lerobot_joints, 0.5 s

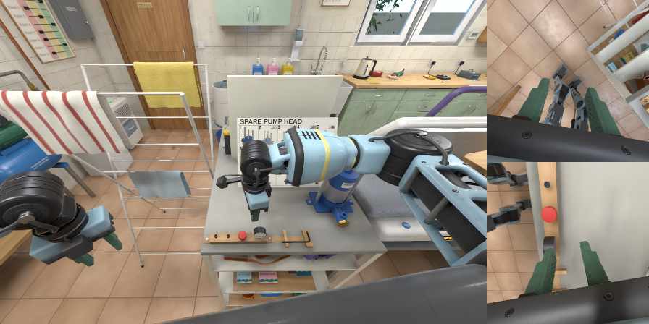R joints 96 28 -95 109 -94 85 -13, 391 -85 117, -1 -1 -100, 100 8 -1, 34. L joints 82 70 -76 133 -96 92 -90, 319 297 141, 1 -1 -100, 48 -88 1, 48. Torso joints 512. Base. Head -8 40. Camera 103 -12 567, 76 -11 -64, -15 -99 0
{"right_j1.pos": 95.8, "right_j2.pos": 27.9, "right_j3.pos": -95.1, "right_j4.pos": 108.8, "right_j5.pos": -94.3, "right_j6.pos": 85.1, "right_j7.pos": -13.4, "right_grip.pos": 31, "left_j1.pos": 81.7, "left_j2.pos": 70.0, "left_j3.pos": -76.0, "left_j4.pos": 132.6, "left_j5.pos": -95.8, "left_j6.pos": 91.8, "left_j7.pos": -89.7, "left_grip.pos": 44, "t1.pos": 512.4, "forward.pos": 0.0, "left.pos": 0.0, "turn_left.pos": 0.0, "pan.pos": -8.5, "tilt.pos": 40.0}

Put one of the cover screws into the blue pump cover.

{"right_j1.pos": 92.4, "right_j2.pos": 14.9, "right_j3.pos": -96.9, "right_j4.pos": 102.1, "right_j5.pos": -97.5, "right_j6.pos": 82.8, "right_j7.pos": -23.3, "right_grip.pos": 31, "left_j1.pos": 81.7, "left_j2.pos": 70.0, "left_j3.pos": -76.0, "left_j4.pos": 132.6, "left_j5.pos": -95.8, "left_j6.pos": 91.8, "left_j7.pos": -89.6, "left_grip.pos": 44, "t1.pos": 512.3, "forward.pos": 0.0, "left.pos": 0.2, "turn_left.pos": 0.0, "pan.pos": -8.5, "tilt.pos": 40.0}
